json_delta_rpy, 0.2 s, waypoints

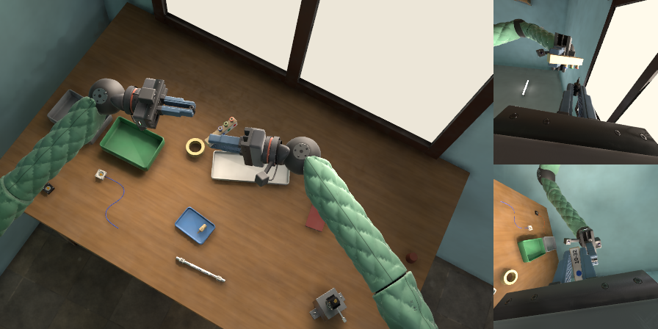R 721 -50 325, -12 98 -13, 0 13 99, 17. L 769 32 350, 12 -98 13, 99 12 -1, 11. Camera 242 -249 1471, 36 9 -93, 33 -94 4

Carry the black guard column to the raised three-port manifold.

{"right": {"position": {"x": 0.0, "y": 0.2, "z": 0.0}, "rotation": {"roll": 0.0, "pitch": 0.0, "yaw": 0.1}, "grip": 0.00}, "left": {"position": {"x": 6.7, "y": -18.7, "z": 10.0}, "rotation": {"roll": 0.1, "pitch": 0.0, "yaw": 0.0}, "grip": 0.00}}
